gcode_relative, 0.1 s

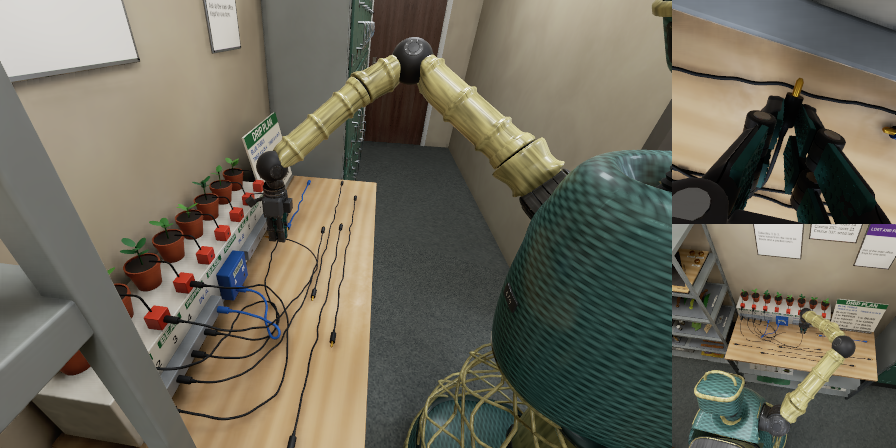R 789 -262 76, 0 0 -100, 4 -100 0, 13. Base. Camera 488 494 652, 13 -82 -55, -98 -17 3

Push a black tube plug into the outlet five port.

G91 G1 X3.3 Y2.6 Z-1.2 A0.0 B0.0 C0.0 S0.0
